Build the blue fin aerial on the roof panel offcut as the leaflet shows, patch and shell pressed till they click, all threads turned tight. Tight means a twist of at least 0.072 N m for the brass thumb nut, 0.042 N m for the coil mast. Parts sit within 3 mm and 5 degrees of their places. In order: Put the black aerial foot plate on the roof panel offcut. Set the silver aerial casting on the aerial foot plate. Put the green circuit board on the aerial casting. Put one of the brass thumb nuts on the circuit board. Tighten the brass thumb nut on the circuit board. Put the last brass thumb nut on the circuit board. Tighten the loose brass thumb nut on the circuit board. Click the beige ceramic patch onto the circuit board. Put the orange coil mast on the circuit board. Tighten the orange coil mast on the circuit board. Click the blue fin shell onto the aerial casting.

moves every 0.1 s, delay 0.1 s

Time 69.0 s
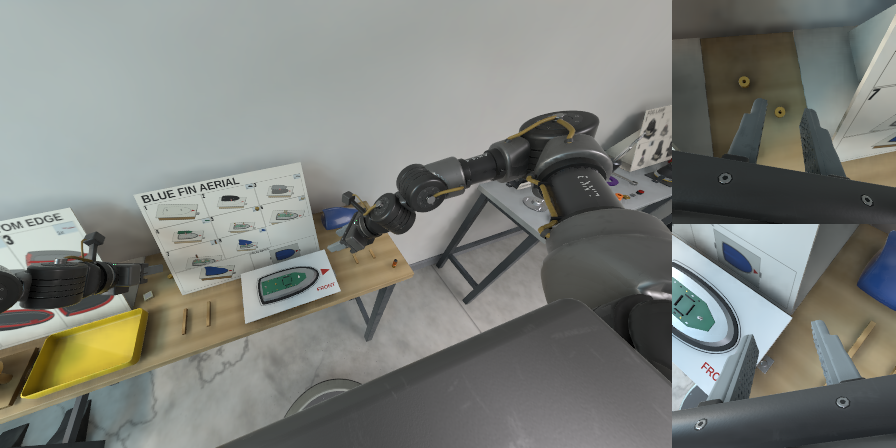C549 R502629351442577527543500590050e601552343 L373637331500579561600500500031e350581231

R549490527501526501500e529489483
R548490524501525500500
R544490520501523500500
R538492515501519501500
R526494510502513500500
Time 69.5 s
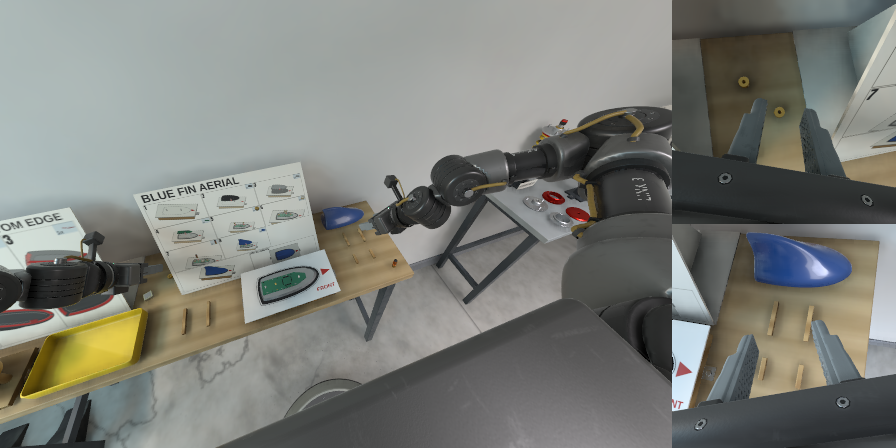C549 R527624364458575551578500563050e615547335 L373637331500579561600500500031e350581231

R516497506501508500500
R506498503
R502500501
R500500500
hold
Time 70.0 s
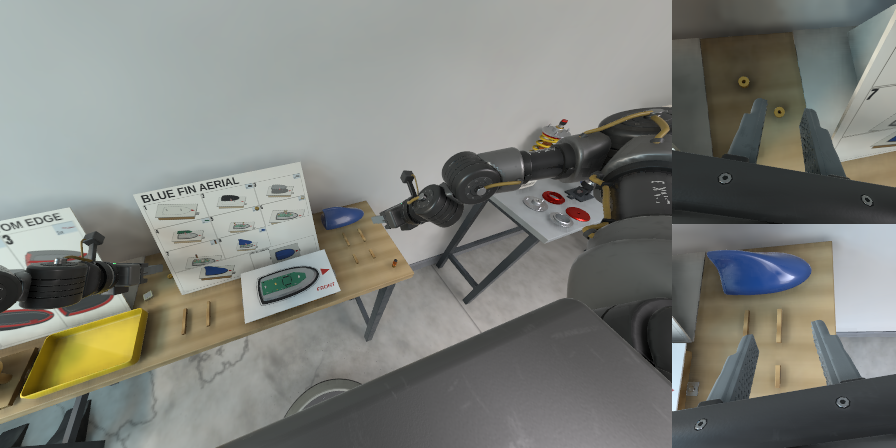C549 R535622367465574557585501552050e619546332 L373637331500579561600500500031e350581231

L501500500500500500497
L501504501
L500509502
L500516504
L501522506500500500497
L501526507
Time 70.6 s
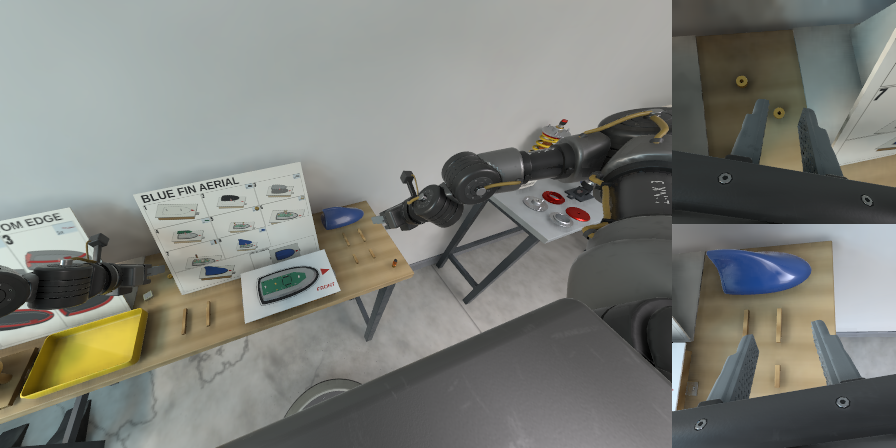C549 R535622367465574557585500552050e619546332 L374642332500579561600500500025e351584232

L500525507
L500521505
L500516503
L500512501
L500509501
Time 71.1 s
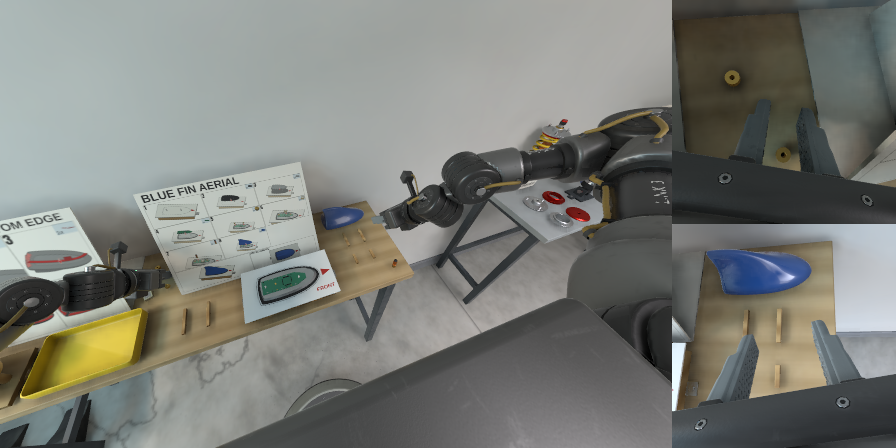C549 R535622367465574557585500552050e619546332 L374652335500579561600500500025e353589234

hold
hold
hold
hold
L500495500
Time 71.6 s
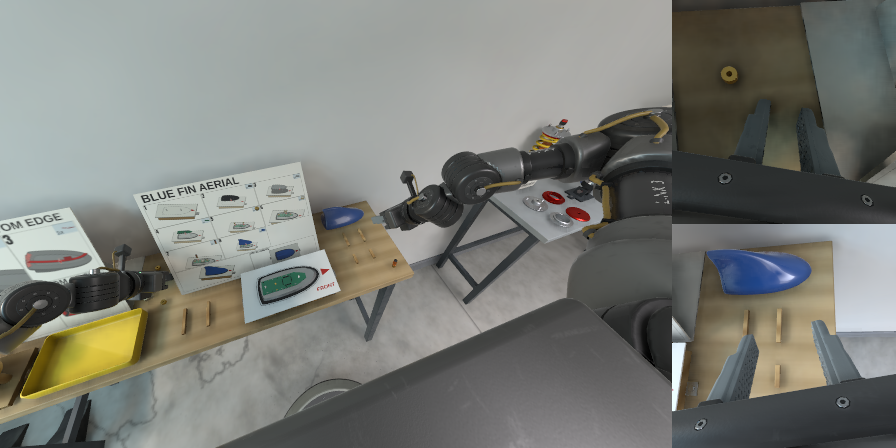C549 R535622367465574557585500552050e619546332 L374654335500579561600500500025e354590234

L500490500500499499500
L498484497498495499500
L496481493495489498504
L494485489491481497500
L494490486489474495507
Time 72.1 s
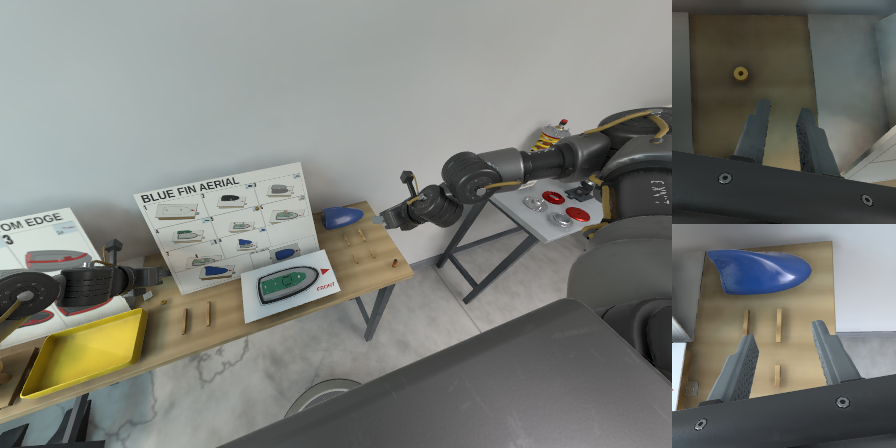C549 R535622367465574557585500552050e619546332 L373648333495582558599498511029e353587235

L496494485487471494500e505489531
L499495484487470493500e505481535
L502494484487469492500e505473537
L504494483487468491504e504465535
L506494483487469490500e503462530
